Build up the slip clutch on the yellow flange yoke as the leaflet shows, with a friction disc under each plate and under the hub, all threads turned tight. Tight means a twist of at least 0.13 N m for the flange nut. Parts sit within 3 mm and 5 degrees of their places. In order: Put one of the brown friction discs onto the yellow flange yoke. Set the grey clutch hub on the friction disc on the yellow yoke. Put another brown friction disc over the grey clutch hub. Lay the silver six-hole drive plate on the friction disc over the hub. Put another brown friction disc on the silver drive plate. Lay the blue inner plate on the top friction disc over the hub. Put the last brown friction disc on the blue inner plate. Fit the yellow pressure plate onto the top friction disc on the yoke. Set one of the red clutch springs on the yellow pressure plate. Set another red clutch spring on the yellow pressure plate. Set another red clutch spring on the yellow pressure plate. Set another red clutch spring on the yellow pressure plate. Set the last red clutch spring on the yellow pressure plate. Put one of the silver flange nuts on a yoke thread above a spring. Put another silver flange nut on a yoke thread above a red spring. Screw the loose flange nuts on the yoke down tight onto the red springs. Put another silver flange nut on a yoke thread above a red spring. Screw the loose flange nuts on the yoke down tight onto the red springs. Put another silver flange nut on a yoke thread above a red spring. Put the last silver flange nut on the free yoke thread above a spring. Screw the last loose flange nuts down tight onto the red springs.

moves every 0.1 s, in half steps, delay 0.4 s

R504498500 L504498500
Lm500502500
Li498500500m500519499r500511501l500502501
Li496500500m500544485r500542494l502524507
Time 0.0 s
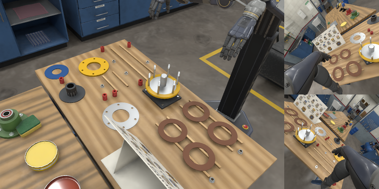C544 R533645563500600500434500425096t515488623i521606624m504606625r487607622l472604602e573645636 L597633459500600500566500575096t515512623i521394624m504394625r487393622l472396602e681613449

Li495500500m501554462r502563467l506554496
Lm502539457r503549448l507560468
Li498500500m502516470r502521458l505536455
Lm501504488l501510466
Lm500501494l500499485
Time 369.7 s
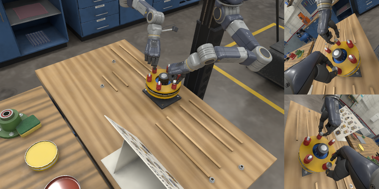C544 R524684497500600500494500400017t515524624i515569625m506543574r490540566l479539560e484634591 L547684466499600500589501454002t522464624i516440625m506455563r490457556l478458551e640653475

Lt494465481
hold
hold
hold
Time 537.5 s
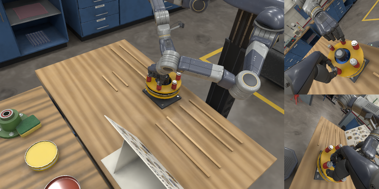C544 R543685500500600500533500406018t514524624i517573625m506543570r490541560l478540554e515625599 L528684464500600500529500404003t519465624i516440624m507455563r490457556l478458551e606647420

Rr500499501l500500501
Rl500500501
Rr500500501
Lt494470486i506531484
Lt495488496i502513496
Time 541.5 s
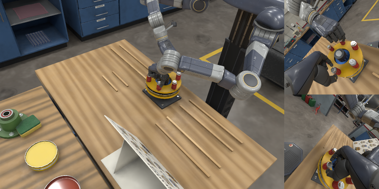C544 R543685500500600500561500421015t515526624i515568625m506543573r490540566l479539560e514632595 L529684464500600500528500404017t515476624i516431625m506457574r490460566l479461560e606647420

Rt500503500i500495500
Rt500503500i500499500
Rt500503501i500501500
Rt500499500i500498499
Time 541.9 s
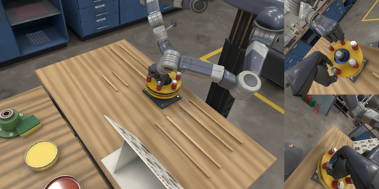C544 R543685500500600500561500420008t515530624i515564625m506543574r490540566l479539560e514632595 L529684464500600500528500404017t515476624i516431625m506457574r490460566l479461560e606647420

R502500500t501513496i503483495m500500499r500500499l500500499
Rt503527488i506470487m500500497r500500497l500500497
Rt505537481i508463479m500500497l501500497
Rm500500497r500500497
Ri508464479m500500497r500500497l501501498
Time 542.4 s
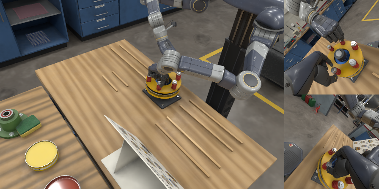C544 R543684500500600500561500420006t515532625i515563626m506543574r490540566l479539560e514632595 L529684464500600500528500404017t515476624i516431625m506457574r490460566l479461560e606647420

Rm500500497l501500498
Rm500500497r500500497l500500498
hold
Rm500500497r500501497l500500498
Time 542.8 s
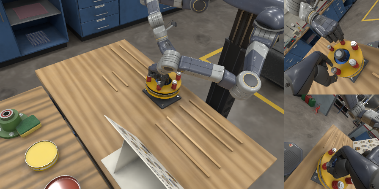C544 R543685499500600500561500420002t516534624i516559625m506543571r490540563l479539557e514632595 L529684464500600500528500404017t515476624i516431625m506457574r490460566l479461560e606647420

hold
Rm500500497r500501498l500501498
hold
hold
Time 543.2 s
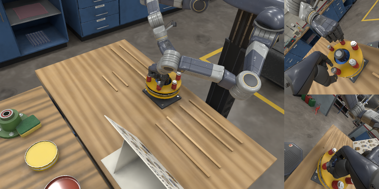C544 R543685499500600500561500420002t516534624i516559625m507544567r490540560l479540554e514632595 L529684464500600500528500404017t515476624i516431625m506457574r490460566l479461560e606647420

Rm500501499r499501499l500501499
R504500502500508500500
R504500504500522500500
R506500504500530500500r500501499
R506500504502532502500
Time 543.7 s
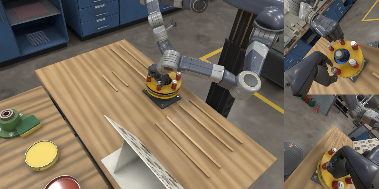C544 R543685499500600500561500420002t516534624i516559625m507544563r490541557l478541552e514632595 L529684464500600500528500404017t515476624i516431625m506457574r490460566l479461560e606647420

R506500504502534500500e504466506
R504500502500536500500
R504500502500534502500
R506500502502534502500t512536481
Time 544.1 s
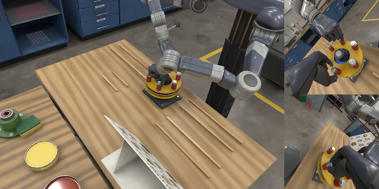C544 R543685500500600500546499411002t512534623i516559625m507545563r490542556l478542551e515630597 L529684464500600500528500404017t515476624i516431625m506457574r490460566l479461560e606647420

R506500502502526500500
R504500502500512500500t515536482
R504500504500504500500t517536482i507465480
hold
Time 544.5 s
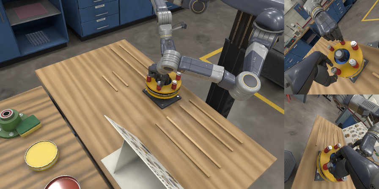C544 R544685500500600500522500402001t508535623i516559625m507545563r490543556l478542551e516623599 L529684464499600500528500404017t515476624i516431625m506457574r490460566l479461560e606648420

Rt518536481 L504498502
hold
hold
Rt519537480
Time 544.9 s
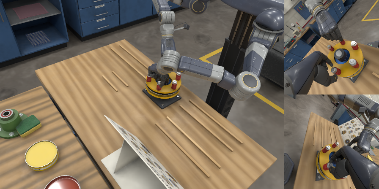C544 R544685500500600499513499401001t507535623i517558625m507545563r490543556l478542551e516620599 L529684464500600500528500404017t515476624i516431625m506457574r490460566l479461560e606648420

hold
hold
R506500502t519536480
hold
hold
Rt520537480i507466481
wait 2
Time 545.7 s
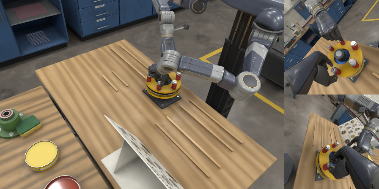C544 R544684500500600499513499401001t509535623i517558625m507545563r490543556l478542551e516620599 L529684464500600500528500404017t515476624i516431625m506457574r490460566l479461560e606648420

hold
hold
hold
hold
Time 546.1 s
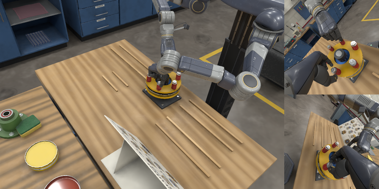C544 R544684500500600499513499401001t510535623i516558625m507545563r490543556l478542551e516620599 L529684464500600500528500404017t515476624i516431625m506457574r490460566l479461560e606648420

R504498502500500500500
hold
hold
hold
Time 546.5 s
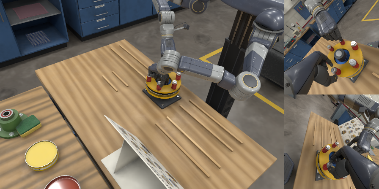C544 R544684500500600499513499401002t510534623i516558625m507545563r490543556l478542551e516620599 L529684464500600500528500404017t515476624i516431625m506457574r490460566l479461560e606648420

Rt513524491i503479491
Rt502504499i500496499
Rt499499500i498501500
Rt499497500i495502500
R502500500t501497500i498503500
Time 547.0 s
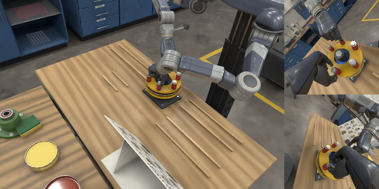C544 R543684500500600499514499401002t511534623i517558625m507545563r490543556l478542551e516620599 L529684464500600500528500404017t515476624i516431625m506457574r490460566l479461560e606648420

Rt502494500i499506500m500500502r500499501l500499501
Rt504491500i499510499r500497503l500500503
Rt504494500i499507499m500499507r500498506l500499504
Rt503498501i499503500m500498508l501497504
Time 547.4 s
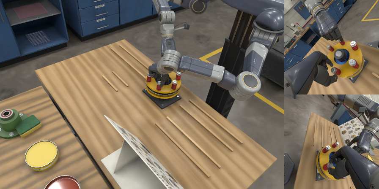C544 R544684500500600499513499401006t510531624i517561626m507545563r490543556l478542551e516620599 L529684464499600500528500404017t515476624i516431625m506457574r490460566l479461560e606648420

Rm499499507r500500503l501498504
Rm499500504r500500502l501499504
R500498502i500499500r500500502
R500498502502500500500r500500502
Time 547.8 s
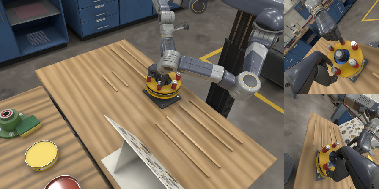C544 R544685500500600499513499401018t514523624i515570625m507544568r490540560l478541555e516620599 L529684464500600500528500404017t515476624i516431625m506457574r490460566l479461560e606648420

R500498500m500501501r500500502
Rr500500502
hold
hold
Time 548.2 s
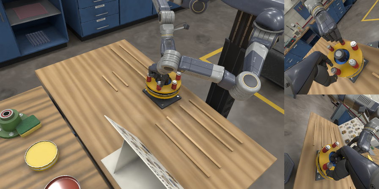C544 R544684500500600500513500401017t515524625i515570625m506543573r490540564l479539559e516620599 L529684464500600500528500404017t515476624i516431625m506457574r490460566l479461560e606648420

R502486502t501494500i500506500e500486498 L502488500t500508500i500492500e498486502
R502472502t501490500i500509500 L504472500t500510500i500490500
R502460506 L506458500500498500500
R501450514t500495500e509500517 L514450493500496500500
R494446536e519516545 L531446478500486500500
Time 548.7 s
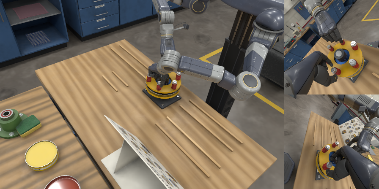C544 R543684500500600500513500401017t515524625i515570625m506544574r490540566l479539559e516620599 L529684464500600500528500404017t515476624i516431625m506457574r490460566l479461560e606648420

R490450559i500501500e532516568 L552448465500476500500
R487452573 L563450456500472500500
R487450579 L565452454500470500500e578484471
R485452579500500500500 L565452452500470500500e577482477
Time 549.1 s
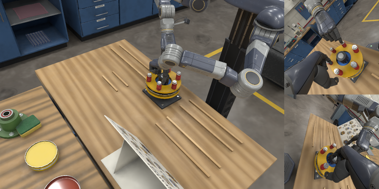C544 R543677501500600500513500401031t515515625i515578625m506544574r490540566l479539559e517616601 L530677464500600500529500404031t515485624i516421625m506456574r490460566l479461560e607643419

R483452577 L563452452500470500500e575484483
R485454573 L561454454500470498500e571484487
R486460565 L556458460500474498500e564484492
R489470549 L540470471500482500500e544490497
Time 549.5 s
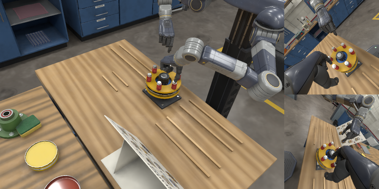C544 R540666514500600500513500401032t515514625i515579625m506544574r490540566l479539559e527619619 L541666455499600500546500411032t515486624i516421625m506456574r490460566l479461560e622640412

R494480530 L525482482500488500500e528492498
R497492514 L511492491
hold
hold
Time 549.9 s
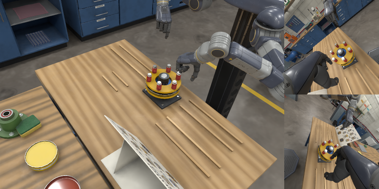C544 R536655532500600499513500401032t515514625i515579625m506544574r490540566l479539559e540623632 L556655444499600500567500426032t515486624i516421625m506456574r490460566l479461560e639637409

hold
hold
hold
hold
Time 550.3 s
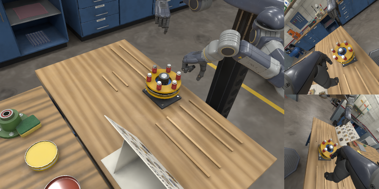C544 R535652536500600500513500401032t515514625i515579625m506544574r490540566l479539559e543624634 L559652441499600500571500429032t515486624i516421625m506456574r490460566l479461560e643635409

hold
hold
hold
hold
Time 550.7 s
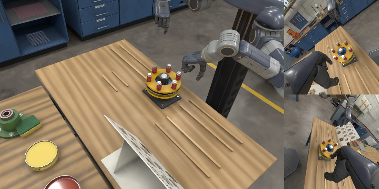C544 R535652536500600500513500401032t515514625i515579625m506544574r490540566l479539559e543624634 L559652441500600500571500429032t515486624i516421625m506456574r490460566l479461560e642635409

hold
hold
hold
hold
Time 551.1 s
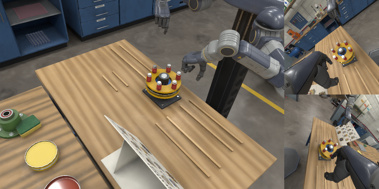C544 R535653536500600500513500401032t515514625i515579625m506544574r490540566l479539559e543624634 L558653441500600500571500429032t515486624i516421625m506456574r490460566l479461560e642635409

hold
hold
hold
hold
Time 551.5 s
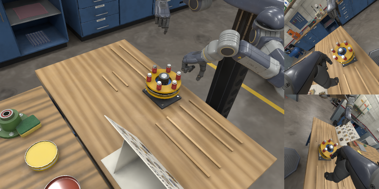C544 R535653536500600500513500401032t515514625i515579625m506544574r490540566l479539559e543624634 L558653441500600500571500429032t515486624i516421625m506456574r490460566l479461560e642635409

done
